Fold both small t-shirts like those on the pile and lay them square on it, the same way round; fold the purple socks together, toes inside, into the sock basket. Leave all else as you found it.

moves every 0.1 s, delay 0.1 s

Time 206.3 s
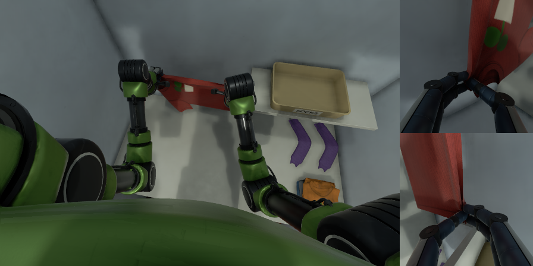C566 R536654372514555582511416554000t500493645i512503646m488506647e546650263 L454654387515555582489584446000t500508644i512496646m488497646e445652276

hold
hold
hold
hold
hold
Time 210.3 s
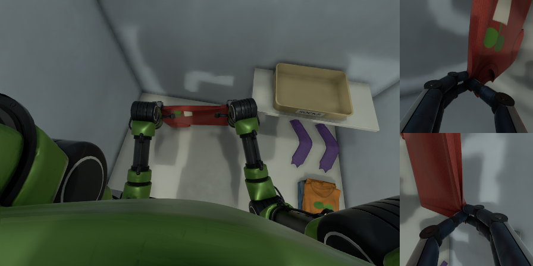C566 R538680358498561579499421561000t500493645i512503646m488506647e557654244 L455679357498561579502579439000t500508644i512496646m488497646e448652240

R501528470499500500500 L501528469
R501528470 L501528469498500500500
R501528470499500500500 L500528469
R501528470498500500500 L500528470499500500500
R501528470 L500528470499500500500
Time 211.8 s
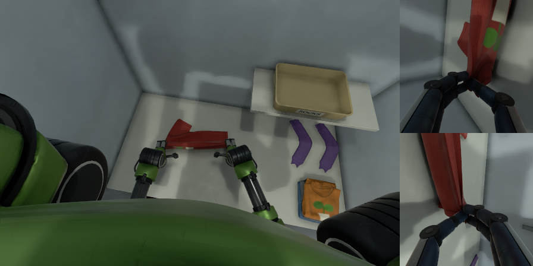C566 R538713325498565576499424565000t500493645i512503646m488506647e566650214 L456713324498565576502576435000t500508644i512496646m488497646e440641211

R501523478499500500500 L500523478
R501521479 L500522479
R501520480 L500520480
R501519481 L500519481
R501518482 L501518482
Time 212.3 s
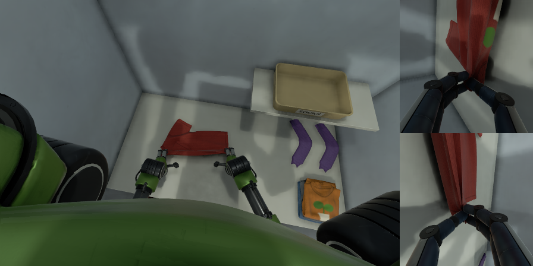C566 R539721318498565576499424565000t500493645i512503646m488506647e569649210 L456721316498565576502576435000t500508644i512496646m488497646e437638209

R500517483 L500517483
R500515484 L500515484
R501513486 L500513486
R501509490 L500509490
hold
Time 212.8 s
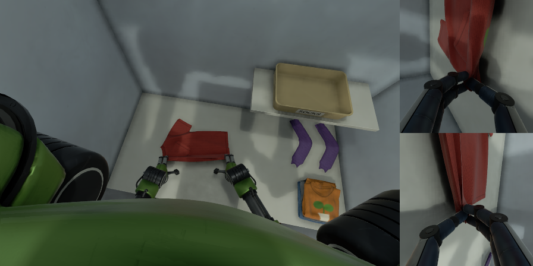C566 R539728311498565576499424565000t500493645i512503646m488506647e572648207 L456728309498565576502576435000t500508644i512496646m488497646e432637208

R500502498
hold
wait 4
R499500501 L500500501
hold
hold
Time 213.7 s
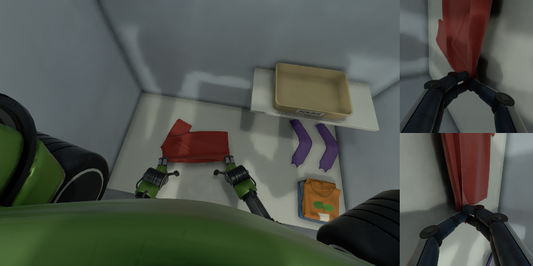C566 R539728311498565576499424565000t500493645i512503646m488506647e572648207 L456728309498565576502576435000t500508644i512496646m488497646e432637208

R500500501
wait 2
R500502497 L500502497
R501503493501500500500 L500504493
R501505488 L500506488501500500500
R501506485 L500507485
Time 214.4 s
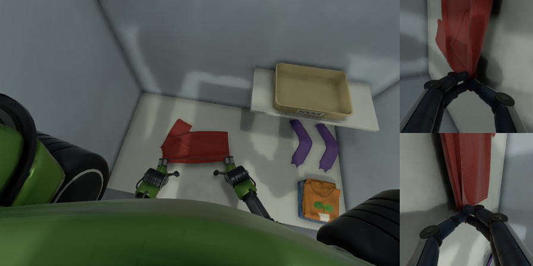C566 R539729309498565576499424565000t500493645i512503646m488506647e573647206 L456729307498565576502576435000t500508644i512496646m488497646e430636207

R500507483502500500500 L501507484502500500500
R500507484 L501507484502500500500
R501507485502500500500 L501506485502501500500
R501506487 L500505487
L500504491501500500500
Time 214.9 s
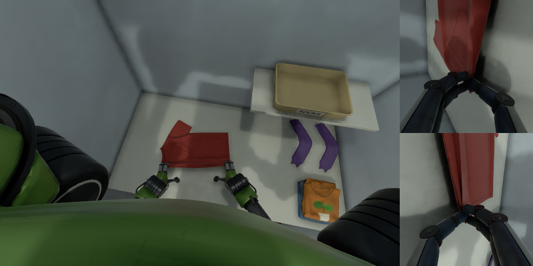C566 R539732303498563577499423563000t500493645i512503646m488506647e577645204 L456732301498563577501577437000t500508644i512496646m488497646e418634211

hold
hold
L500500500
hold
hold
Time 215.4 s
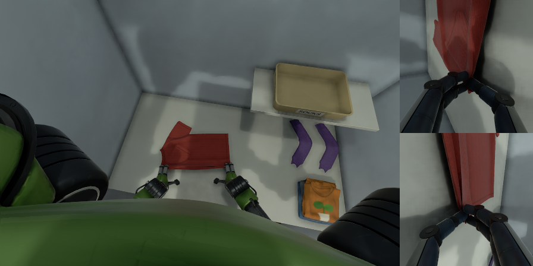C566 R539732302498563577499423563000t500493645i512503646m488506647e578645203 L456733300498563578501578437000t500508644i512496646m488497646e414634213

hold
R500499499t500524485i500483490m500479488 L500499500t500477486i500518490m500519489
R500498499499500500500t500508494i500498496m500495495 L500498499499500500500t500492495i500503497m500503496
R500497498t500488500i500516500m500513499 L500497498t500511500i500486500m500485500
R500497498498500500500t500481501i500517501m500519500 L500496498498500500500t500518501i500480500m500479500
R500497498t500478502i500522501m500520500 L500496498498500500500t500521502i500478501m500477501
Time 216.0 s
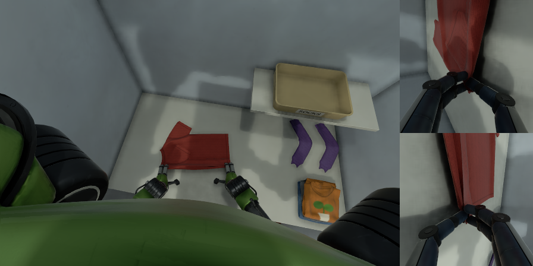C566 R539732302498564577499423564004t500489644i512510645m488510645e578645203 L456732300498563577502577437003t500511643i512491645m488491646e414633212

R500497499498500500500t500487501i500513501m500512501 L500496499498500500500t500512502i500487501m500486501
R500497499t500496500i500506500m500504500 L500497499t500504500i500495500m500495500
L500498499499500500500
R500498499499500500500 L500498499499500500500t500499500i500501500m500501500
R500498499 L500499499498500500500
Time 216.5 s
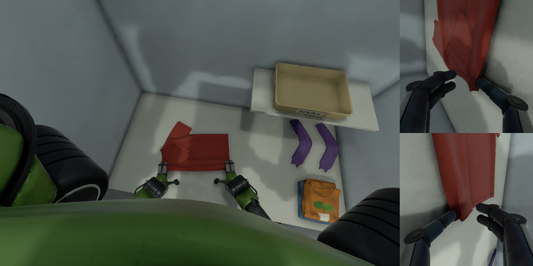C566 R539731301498566576499424565035t500473645i512525646m488525646e578645203 L456731299498565576502576435035t500527645i512474646m488474646e415633211

R500498496497500500500 L500499496496500500500
R501498493494500500500 L500499493494500500500
R501497490491500500500 L500497490492500500500
R501495488489500500500 L501494488489500500500
R500490490486500499500 L501490489486500500500
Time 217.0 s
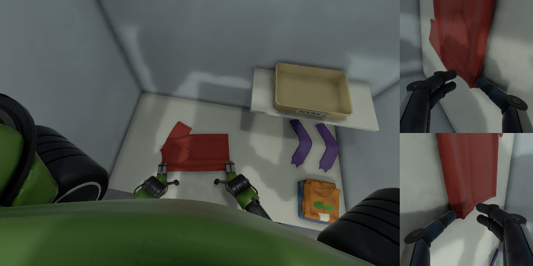C566 R539730299498571571499429571035t500473645i512525646m488525646e578645202 L456730297498570571502571430034t500526646i512475646m488475647e418632208

R500485493484500499500 L501485492484500499500
R500478499482500499500 L501478498482500499500
R500475503482500500500 L501474503483500499500
R500479504487500500500 L501479505487500499500
hold
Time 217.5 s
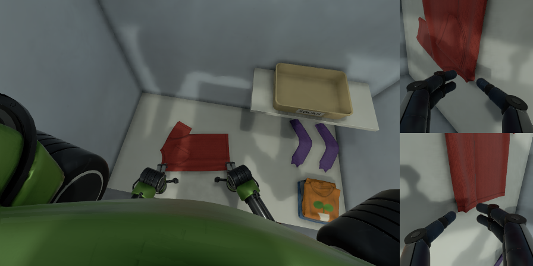C566 R539724296499583555498445583035t500473645i512525646m488525646e573646204 L456724294498583556502556417034t500526646i512475646m488475647e430634204

L499496502497500500500
hold
hold
R500500500
R500500504 L501500504
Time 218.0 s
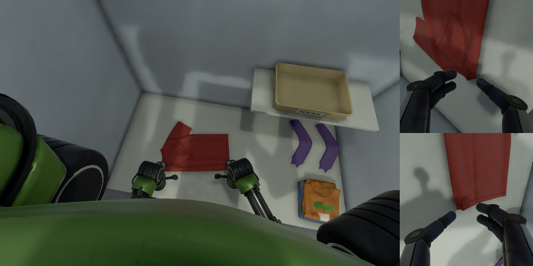C566 R539721297499587550498450587035t500473645i512525646m488525646e571647206 L456721295499587550502550413034t500526646i512475646m488475647e435635204

R500500510 L503500512500501501500
R500500516499500500500 L505500521499502501500
R500501521 L507500528499503502500
R499501525498500500500 L508500532499504502500
R499502528498500500500 L509500536499504502500
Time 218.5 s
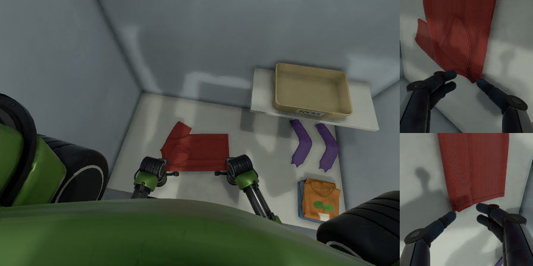C566 R539722302499587549498451587035t500473645i512525646m488525646e568649211 L458721301499587550499550413034t500526646i512475646m488475647e436640211

R499502531498500500500 L510500539499504502500
R499503532498500500500 L510500541498504502500
R500503534497500500500 L511500544498505503500
R500503535497500500500 L511501546498505503500
R500504538495500500500 L512501548498505503500
